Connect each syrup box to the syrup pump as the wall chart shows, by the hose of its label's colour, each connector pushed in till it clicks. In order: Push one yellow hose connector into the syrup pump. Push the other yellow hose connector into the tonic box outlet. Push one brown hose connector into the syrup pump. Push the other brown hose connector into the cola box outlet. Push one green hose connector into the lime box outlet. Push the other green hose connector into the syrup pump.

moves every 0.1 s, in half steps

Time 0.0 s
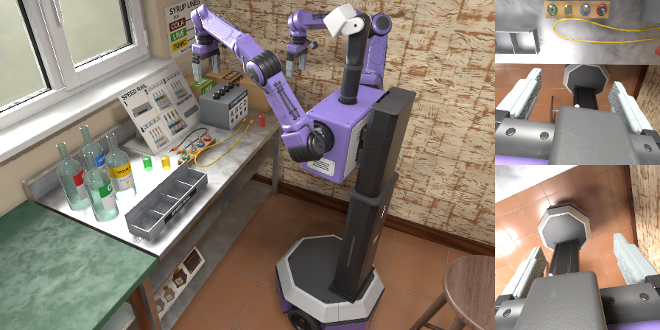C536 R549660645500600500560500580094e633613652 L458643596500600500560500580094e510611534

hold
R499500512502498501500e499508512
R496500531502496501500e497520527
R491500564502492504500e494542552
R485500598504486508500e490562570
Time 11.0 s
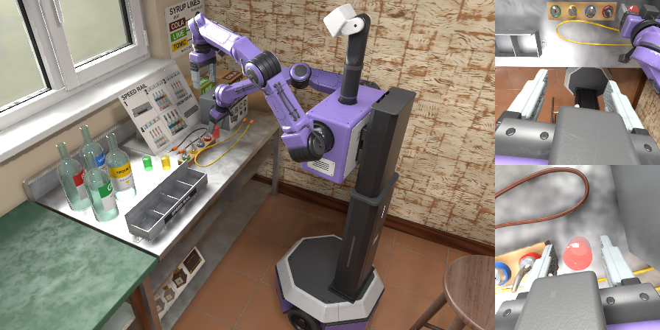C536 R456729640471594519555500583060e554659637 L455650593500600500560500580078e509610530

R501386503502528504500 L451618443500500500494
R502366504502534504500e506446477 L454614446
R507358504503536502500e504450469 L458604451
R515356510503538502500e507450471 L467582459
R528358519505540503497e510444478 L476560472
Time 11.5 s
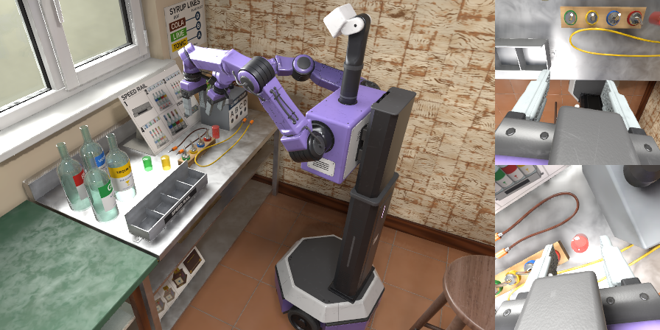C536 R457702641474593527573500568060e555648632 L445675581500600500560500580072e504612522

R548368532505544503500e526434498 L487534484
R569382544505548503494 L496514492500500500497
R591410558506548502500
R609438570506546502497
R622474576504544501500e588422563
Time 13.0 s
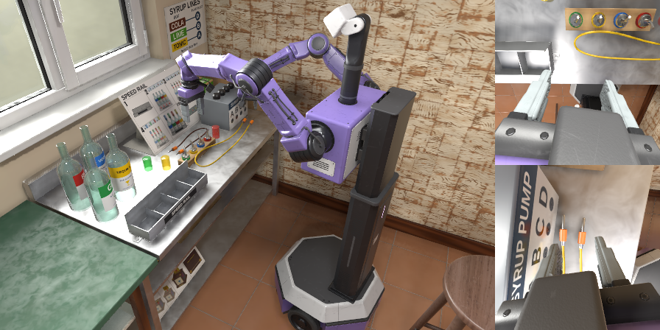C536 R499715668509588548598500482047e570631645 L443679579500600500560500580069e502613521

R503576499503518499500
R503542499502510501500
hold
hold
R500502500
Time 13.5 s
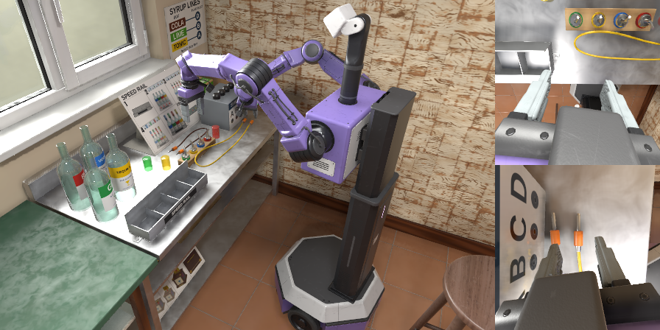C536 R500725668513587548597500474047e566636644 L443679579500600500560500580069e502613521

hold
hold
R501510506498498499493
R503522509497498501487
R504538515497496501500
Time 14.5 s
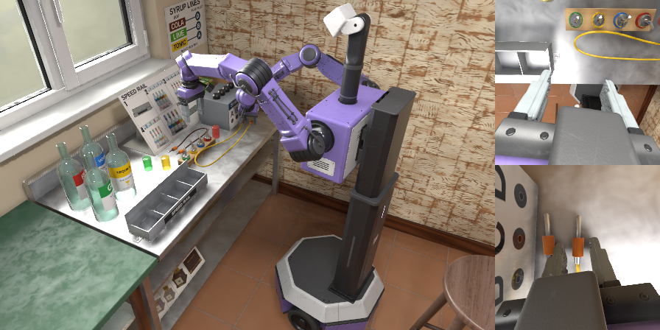C536 R500736671511588547597500477034e565642647 L443679579500600500560500580069e502613521

hold
hold
hold
R500500500499500502494
hold
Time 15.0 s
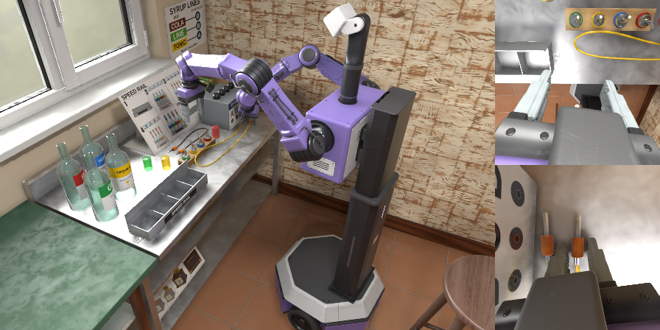C536 R500737671511588547597500478028e564643647 L443679579500600500560500580069e502613521

hold
hold
R500500500500500500472
hold
hold
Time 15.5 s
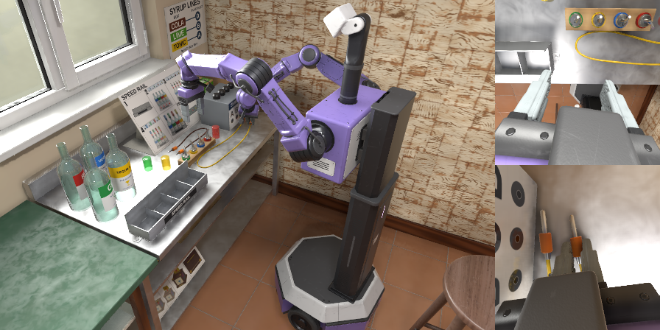C536 R500737671510588547597500478014e565642647 L443679579500600500560500580069e502613521

hold
hold
hold
R500488500500490500500
R498474499498478499500
R494454494497460501500
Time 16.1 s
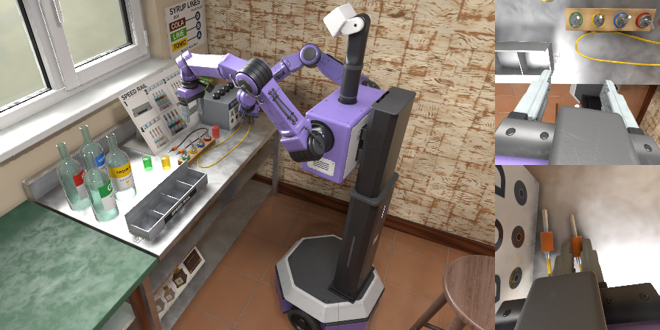C536 R500736671508588547598500482014e566641648 L443679579500600500560500580069e502613521

R493438486496444499500e552454527
R491436470496432499500e558454532
R489438455496428499500e560460533
R486450438494426498500
R485460425494424498500
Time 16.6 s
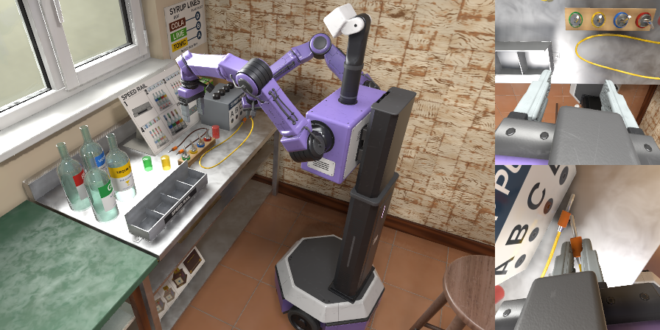C536 R498724665488589543596500527014e576632653 L443679579500600500560500580069e502613521

R482474423494424498500
R479486426494424498500e528508530
R477504441495424497500e519526537
R474520456495426497500e511542541
R471532476497434498500e506548538
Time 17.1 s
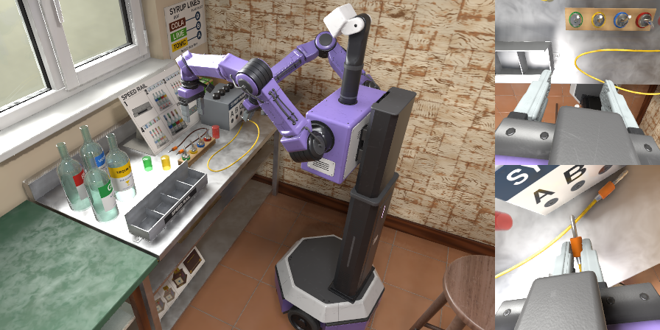C536 R495721652472591530573500569014e581634659 L443679579500600500560500580069e502613521

R472538488497444498500e501550532
R479532498498460499500e499540523
R486522503498476499500e499528516
R493510503500488500500
hold
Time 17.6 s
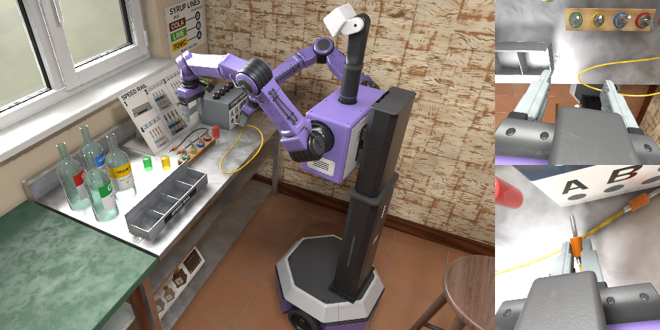C536 R490728650465592518547500588014e581641664 L443679579500600500560500580069e502613521

R500500500500498500500 L500500500
hold
hold
hold
R500500500
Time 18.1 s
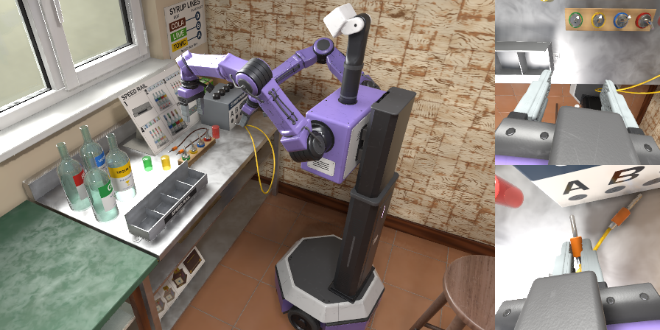C536 R490728650465592518546500589014e581642664 L443679579500600500560500580069e502613521

hold
hold
hold
hold
hold
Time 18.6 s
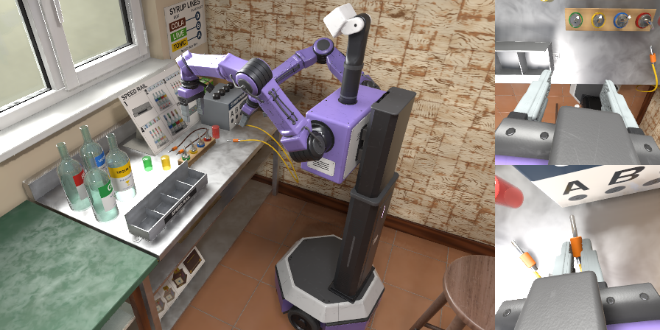C536 R490728650465592518546500589014e581642664 L443679579500600500560500580069e502613521

R499500504501500503500
R499500509503500507500
R498500513504500508500
R496498514506500509500
R493498514504500508500
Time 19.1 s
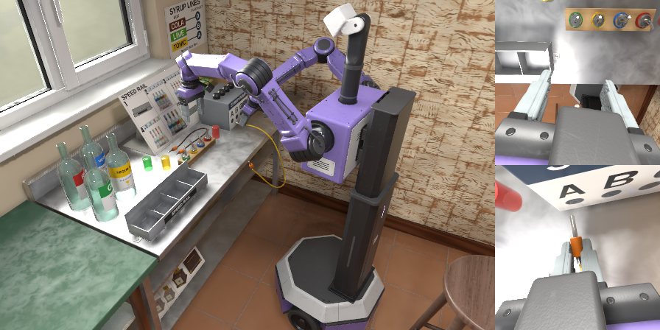C536 R489728652462590520546500589014e582641664 L443679579500600500560500580069e502613521

R493498514504500508500
R491500513
R491500511502500504500
R487500508
R487500508
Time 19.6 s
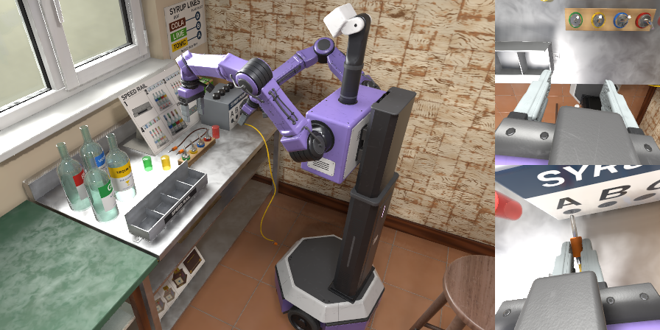C536 R488728654459588521546500589014e582642664 L443679579500600500560500580069e502613521

R486500507
R488500507
hold
R494500501
hold
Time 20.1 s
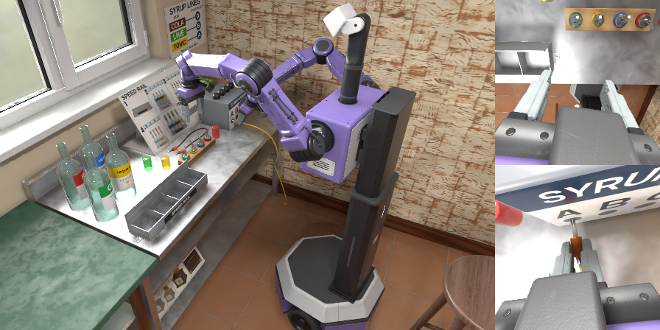C536 R486728655458588522546500589014e581642664 L443679579500600500560500580069e502613521

hold
hold
hold
hold
R498500499
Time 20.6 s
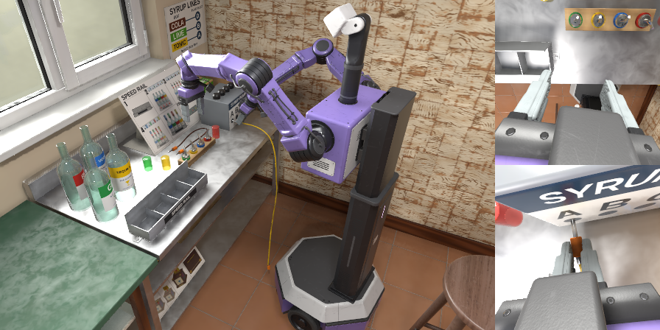C536 R485728655458588522546500589014e581642664 L443679579500600500560500580069e502613521

R494500501
R491500503
R487500506
R483500508
R479500510
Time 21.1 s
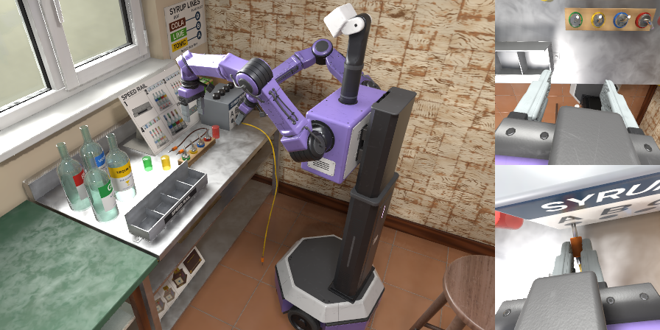C536 R484728656459588522546500589014e580643664 L443679579500600500560500580069e502613521

R476500511e490518501
R476500511
R475500512
R474500514
R475500512 L496502502500500500500
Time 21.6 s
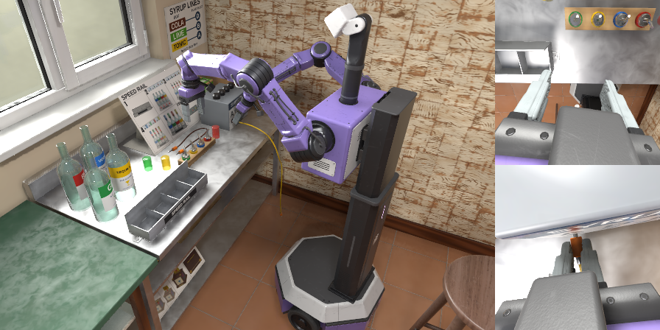C536 R481728658459589521546500589014e578646663 L444679579500600500560500580069e502613521

R479500510 L497502501
hold
hold
hold
R486500507
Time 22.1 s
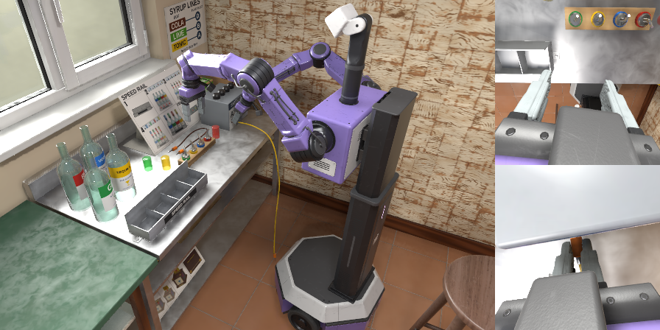C536 R480728658460589521546500589014e577646663 L444678579500600500560500580069e503613521

hold
hold
hold
hold
hold
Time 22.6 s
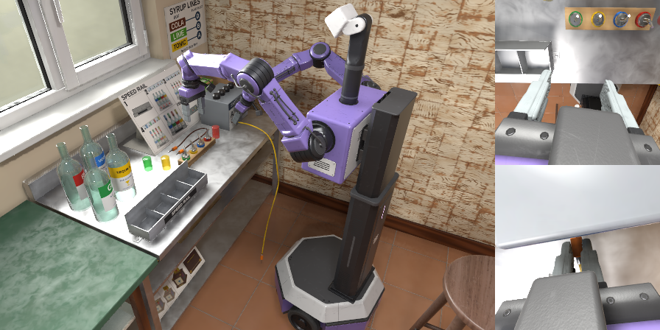C536 R480728658460589521546500589014e577646663 L444678579500600500560500580069e503613521

hold
hold
hold
hold
hold
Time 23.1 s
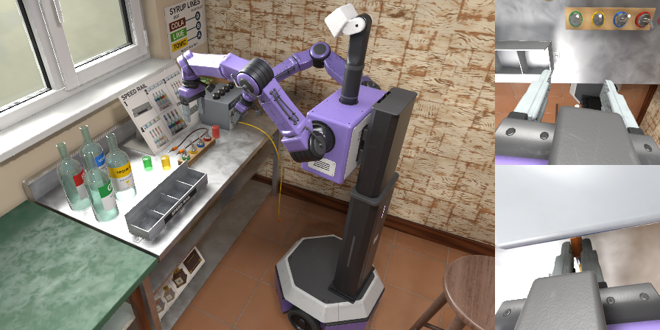C536 R480728658460589521546500589014e577646663 L444678579500600500560500580069e503613521

hold
hold
hold
hold
hold
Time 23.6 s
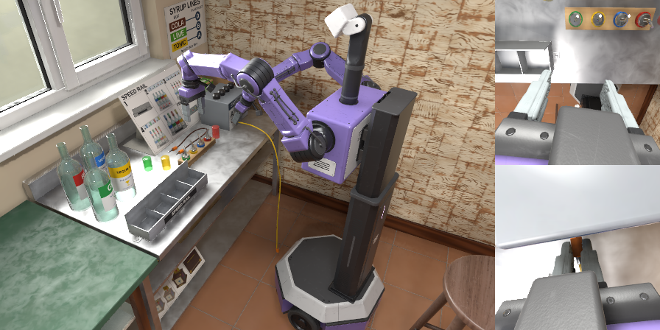C536 R480728658460589521546500589014e577646663 L444678579500600500560500580069e503613521

hold
hold
hold
hold
hold
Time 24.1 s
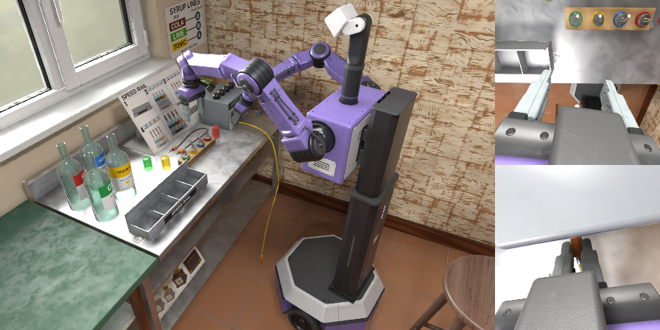C536 R480728658460589521546500589014e577646663 L444678579500600500560500580069e503613521

hold
hold
hold
hold
hold
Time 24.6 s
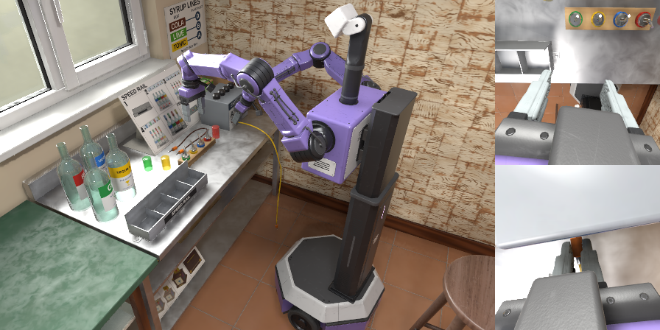C536 R480728658460589521546500589014e577646663 L444678579500600500560500580069e503613521

hold
hold
hold
hold
hold
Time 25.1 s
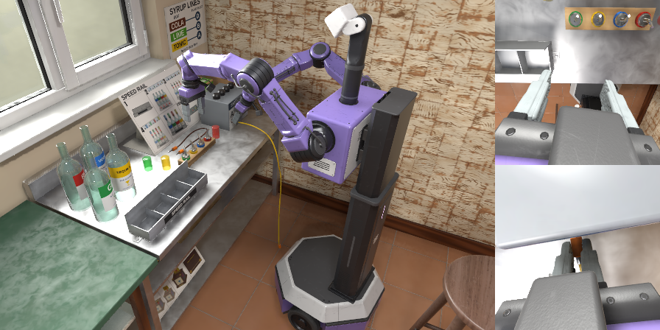C536 R480728658460589521546500589014e577646663 L444678579500600500560500580069e503613521

hold
hold
hold
hold
hold
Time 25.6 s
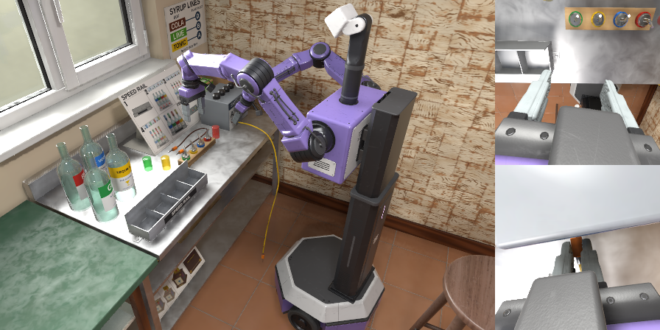C536 R480728658460589521546500589014e577646663 L444678579500600500560500580069e503613521

hold
hold
hold
hold
hold
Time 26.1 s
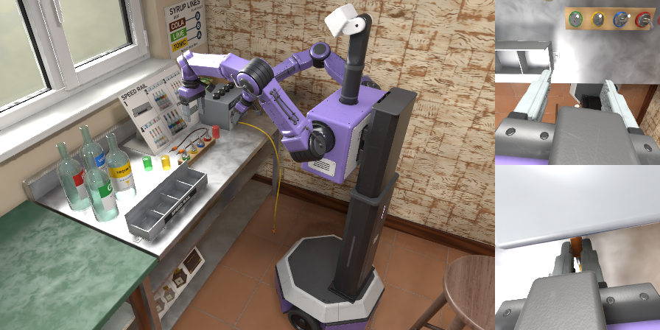C536 R480728658460589521546500589014e577646663 L444678579500600500560500580069e503613521

hold
hold
hold
hold
hold
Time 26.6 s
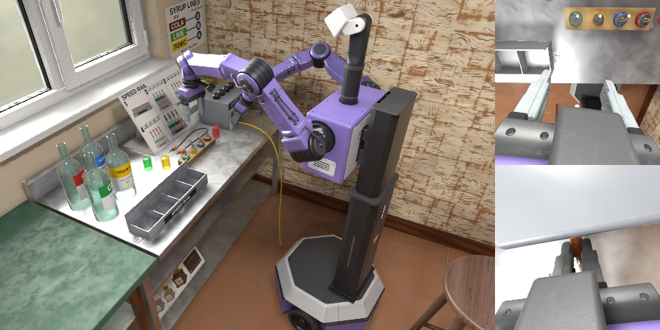C536 R480728658460589521546500589014e577646663 L444678579500600500560500580069e503613521

hold
hold
hold
hold
hold
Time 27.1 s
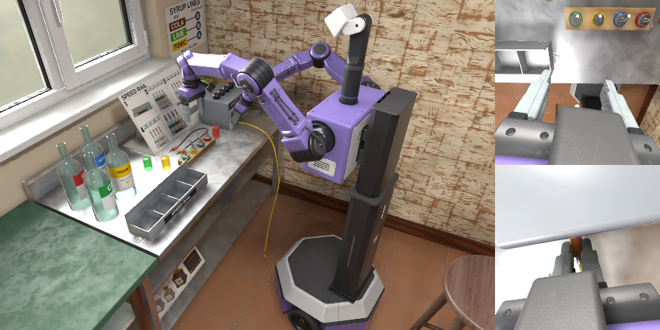C536 R480728658460589521546500589014e577646663 L444678579500600500560500580069e503613521

hold
hold
hold
hold
hold
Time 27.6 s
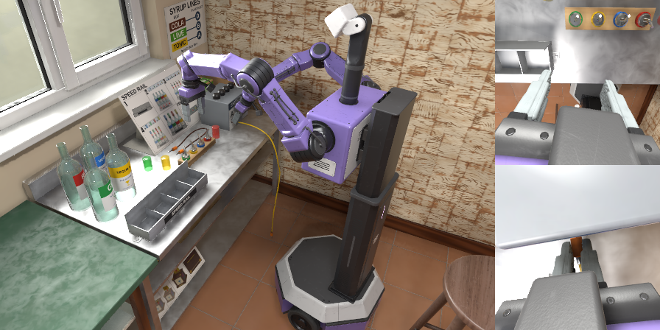C536 R480728658460589521546500589014e577646663 L444678579500600500560500580069e503613521

hold
hold
hold
hold
hold
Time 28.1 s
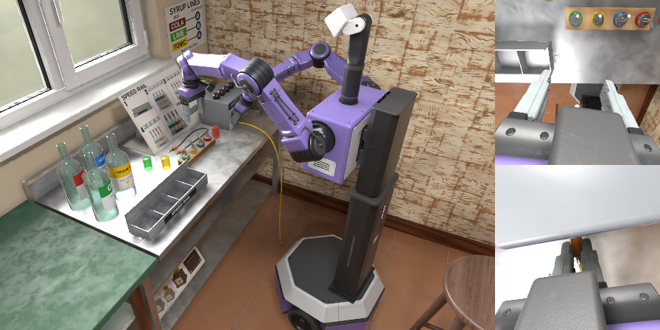C536 R480728658460589521546500589014e577646663 L444678579500600500560500580069e503613521

hold
hold
hold
hold
hold
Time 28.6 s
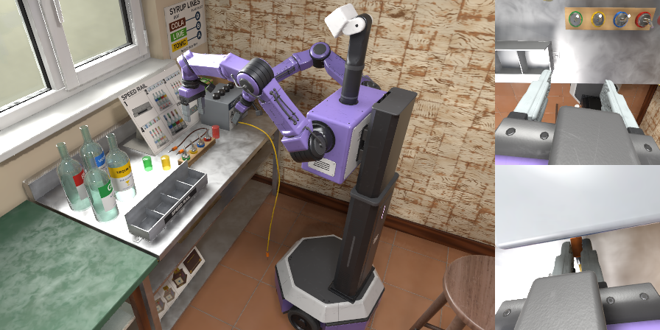C536 R480728658460589521546500589014e577646663 L444678579500600500560500580069e503613521

hold
hold
hold
hold
hold
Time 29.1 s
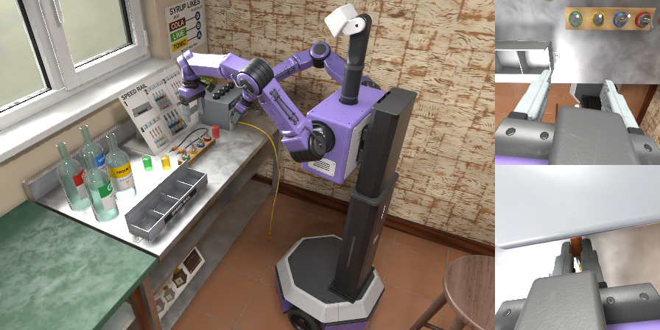C536 R480728658460589521546500589014e577646663 L444678579500600500560500580069e503613521

hold
hold
hold
hold
hold
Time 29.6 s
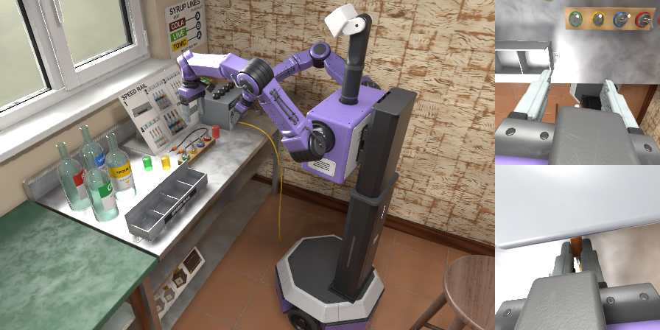C536 R480728658460589521546500589014e577646663 L444678579500600500560500580069e503613521

hold
hold
hold
hold
hold
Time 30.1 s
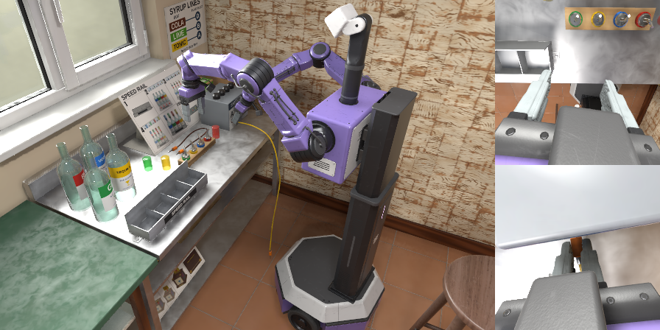C536 R480728658460589521546500589014e577646663 L444678579500600500560500580069e503613521

hold
hold
hold
hold
hold
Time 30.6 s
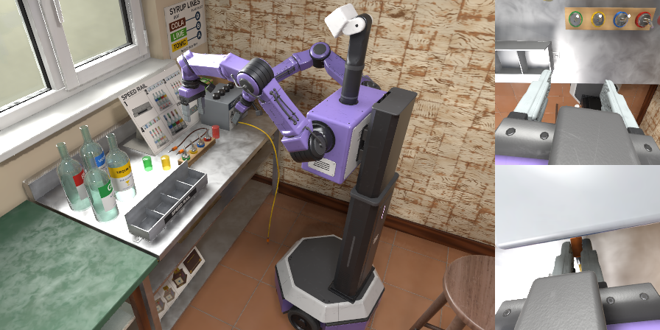C536 R480728658460589521546500589014e577646663 L444678579500600500560500580069e503613521

hold
hold
hold
hold
hold
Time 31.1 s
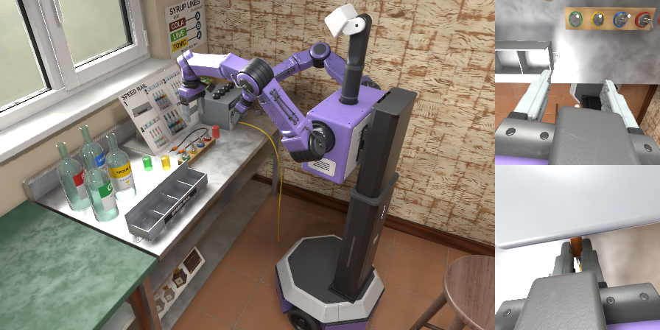C536 R480728658460589521546500589014e577646663 L444678579500600500560500580069e503613521

hold
hold
hold
hold
hold
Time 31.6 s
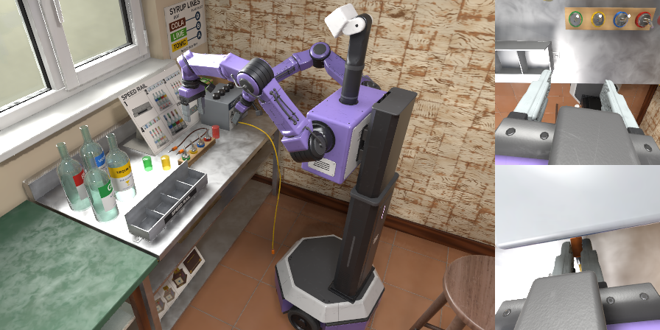C536 R480728658460589521546500589014e577646663 L444678579500600500560500580069e503613521

hold
hold
hold
hold
hold
